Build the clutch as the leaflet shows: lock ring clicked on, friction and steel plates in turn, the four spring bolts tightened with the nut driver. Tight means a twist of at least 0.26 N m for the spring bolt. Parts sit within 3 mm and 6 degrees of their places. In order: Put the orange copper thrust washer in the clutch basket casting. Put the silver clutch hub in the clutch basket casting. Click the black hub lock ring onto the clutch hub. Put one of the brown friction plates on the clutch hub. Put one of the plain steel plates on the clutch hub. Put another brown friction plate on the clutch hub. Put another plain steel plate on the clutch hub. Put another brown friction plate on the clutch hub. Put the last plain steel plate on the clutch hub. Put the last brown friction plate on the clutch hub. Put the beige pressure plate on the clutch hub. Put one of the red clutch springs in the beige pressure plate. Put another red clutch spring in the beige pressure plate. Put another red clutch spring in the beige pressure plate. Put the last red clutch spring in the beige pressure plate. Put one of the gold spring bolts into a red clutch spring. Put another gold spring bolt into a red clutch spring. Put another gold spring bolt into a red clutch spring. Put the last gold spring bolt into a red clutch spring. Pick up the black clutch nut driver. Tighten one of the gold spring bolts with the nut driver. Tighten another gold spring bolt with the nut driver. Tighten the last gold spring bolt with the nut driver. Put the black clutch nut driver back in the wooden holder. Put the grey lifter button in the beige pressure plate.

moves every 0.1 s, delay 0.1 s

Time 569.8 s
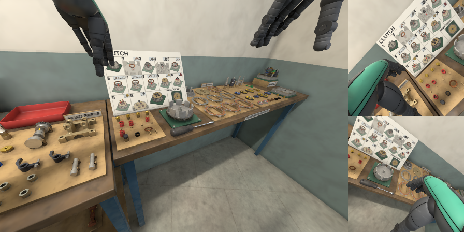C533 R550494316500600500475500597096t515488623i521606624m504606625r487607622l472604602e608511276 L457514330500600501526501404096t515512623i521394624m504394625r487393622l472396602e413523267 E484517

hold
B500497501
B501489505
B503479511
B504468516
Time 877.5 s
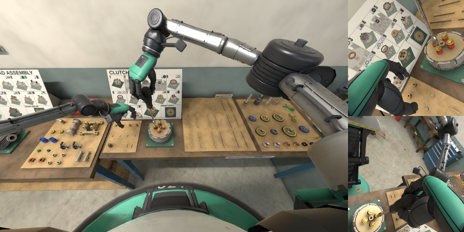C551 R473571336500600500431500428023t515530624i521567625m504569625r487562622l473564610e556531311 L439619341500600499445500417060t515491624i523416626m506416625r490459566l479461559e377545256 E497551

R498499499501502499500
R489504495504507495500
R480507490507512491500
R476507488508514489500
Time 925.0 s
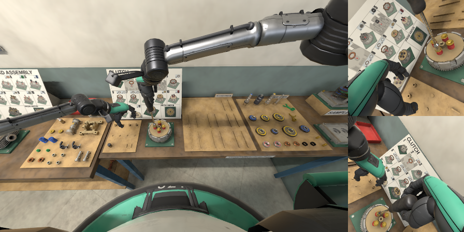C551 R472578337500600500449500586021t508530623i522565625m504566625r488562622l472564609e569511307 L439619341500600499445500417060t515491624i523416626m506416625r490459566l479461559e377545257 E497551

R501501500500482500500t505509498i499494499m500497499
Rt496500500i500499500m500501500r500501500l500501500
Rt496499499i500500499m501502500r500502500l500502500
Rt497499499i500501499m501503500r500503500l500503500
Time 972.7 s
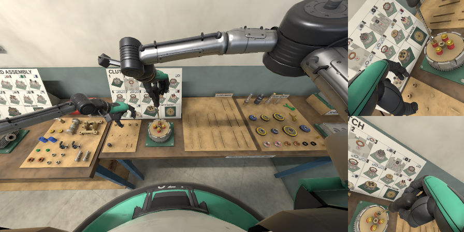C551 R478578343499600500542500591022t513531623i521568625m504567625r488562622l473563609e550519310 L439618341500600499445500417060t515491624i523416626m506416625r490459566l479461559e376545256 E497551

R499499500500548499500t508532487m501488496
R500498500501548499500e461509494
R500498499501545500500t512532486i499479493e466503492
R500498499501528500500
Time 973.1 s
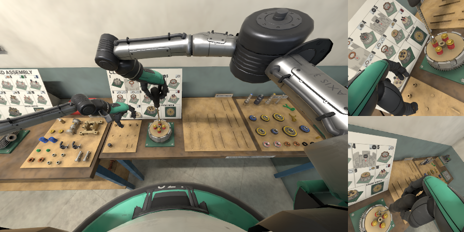C551 R478578343500600500586500551022t509530623i522566625m505568626r488562622l473563609e538521308 L439619341500600499445500417060t515491624i523416626m506416625r490459566l479461559e377545256 E497551

R500498500500511500500t516533486i498481494m500486495
R501498499
Rt518533485i496482493
hold
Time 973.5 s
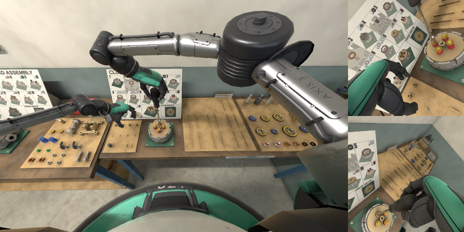C551 R478579343500600500596500528021t507531623i524565625m505568626r488562622l473563609e532522307 L439619341500600499445500417060t515491624i523416626m506416625r490459566l479461559e377545256 E497551

Rt520533485i497481493m500486495
hold
hold
Rt520534484m500487495
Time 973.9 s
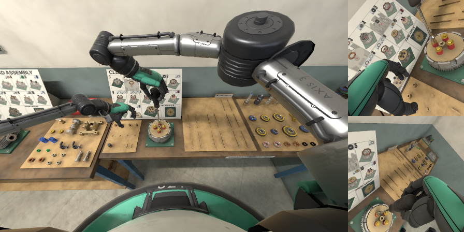C551 R478579343500600500596500528022t509531623i523566625m504568626r488562622l473563609e532522307 L439619341500600499445500417060t515491624i523416626m506416625r490459566l479461559e377545256 E497551

hold
hold
Rt519534484i497479492m501488496
hold
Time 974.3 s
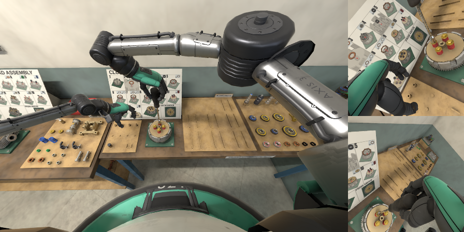C551 R478579343500600500596500528021t511531623i523567626m503567625r488562622l473563609e532522307 L439619341500600499445500417060t515491624i523416626m506416625r490459566l479461559e377545256 E497551

R501497500500507500500e494496498
R501498500500518500500e485491494
R500498500500520500500e483492493
R500497500500512500500
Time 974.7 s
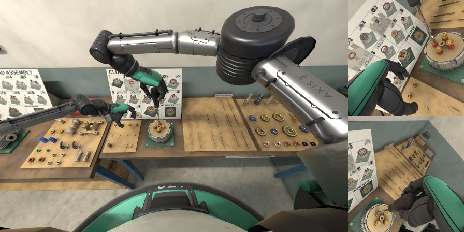C551 R478578343500600500598500518021t513531624i523567626m503567626r488562622l473563609e530520306 L439619341500600499445500417060t515491624i523416626m506416625r490459566l479461559e377545256 E497551

hold
R501498499500502500500
hold
hold
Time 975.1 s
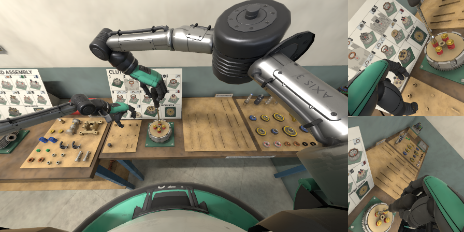C551 R478578343500600500600500509022t513531624i523567626m503567626r488562622l473563609e528519305 L439619341500600499445500417060t515491624i523416626m506416625r490459566l479461559e377545256 E497551

R500498499500488500500e508502504
R500498499500477500500t513526489i497483494m501491496e517504507
R501498499500482500500t504509498i499494499m500497499
Rt496500500i500499500m500501500r500501500l500501500
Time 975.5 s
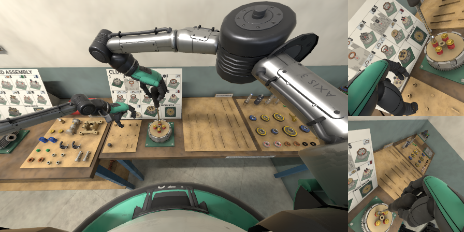C551 R478578342500600500597500526022t517531624i523568626m503566626r488562622l473563609e532520306 L439619341500600499445500417060t515491624i523416626m506416625r490459566l479461559e377545256 E497551

Rt496499500i501500500m500502501r500502500l500502500
Rt497498499i500501499m500503500r500503500l500503500
Rm500503500r500503500l500503500
Rt500493499i499505499m500506499r500507500l500507500
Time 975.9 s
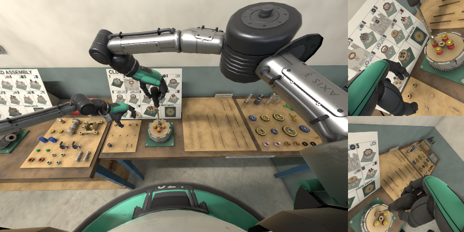C551 R478578343500600500595500531027t513528624i524570626m503569626r488564622l473566609e533519307 L439618341500600500445500417060t515491624i523416626m506416625r490459566l479461559e377545256 E497551

Rt501493500i499505500m501504499r500508500l500508500
Rt501495501i498503500m501501500
Ri498499500m501499500
R500500500500496500500t501496501i499502500m500503500r500505500l500505500
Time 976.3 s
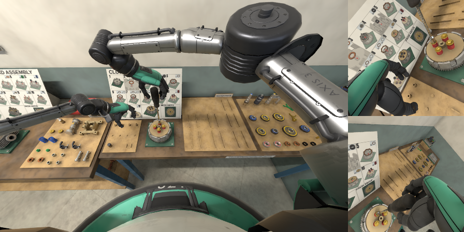C551 R478578342500600500595500531038t514521624i522574625m504574625r488572622l473573609e533519307 L439618341500600499445500417060t515491624i523416626m506416625r490459566l479461559e377545256 E497551

R500500500500478500500t501495500i500504500m500505500r500506500l500506500e517497504
R500500501500458500500i500504500m500504500
R501500500499448500500
R502500499499446500500
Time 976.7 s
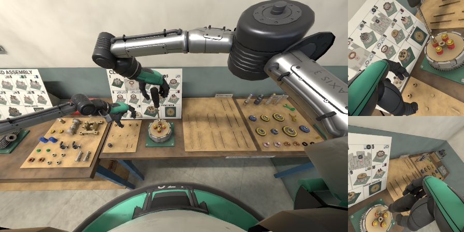C551 R478578343500600500581500559045t515517624i521577625m504577625r488577622l473579609e540518308 L439619341500600500445500417060t515491624i523416626m506416625r490459566l479461559e377545256 E497551

R501500500499445500500
R500500500500445501500
R500500500499446501500
R501500499499446501500
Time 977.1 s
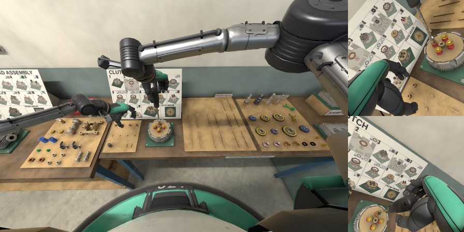C551 R478578343501600500513500599046t515516624i521577625m504577625r488578622l473580609e559516309 L439619341500600499445500417060t515491624i523416626m506416625r490459566l479461559e377545257 E497551

R501500499499446501500e544509492
R501500500499447501500
R501499501499450501500
R500499501499454502500e516512496
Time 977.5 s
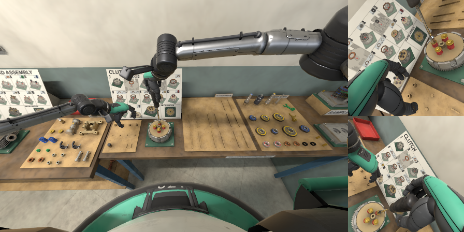C551 R478578342502600500439501579046t515516624i521577625m504577625r488578622l473580609e576519306 L439619341500600499445500417060t515491624i523416626m506416625r490459566l479461559e376545256 E497551

R500500500499456502500
R500499500499457501500
R500499501499456501500t500503500i500497500m500497500r500497500l500497500e488532506
R500500500498452501500t500505500i500495500m500495500r500495500l500495500
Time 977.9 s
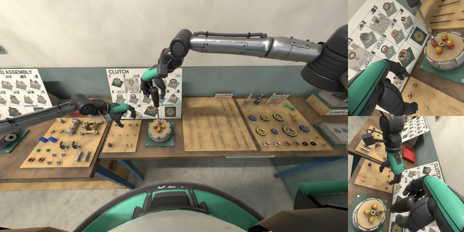C551 R478577342501600501403501525046t515516624i521577625m504577625r488578622l473580609e580525306 L439618341500600499445500417060t515491624i523416626m506416625r490459566l479461559e377545256 E497551

R501500499498451501500t500508500i500493500m500492500r500492500l500493500
R500499499499467501500t500511500i500489500m500489500r500488500l500489500
Rt500510500i500489500m500489500r500488500l500489500
Rt500508500i500495500m500494500r500494500l500495500
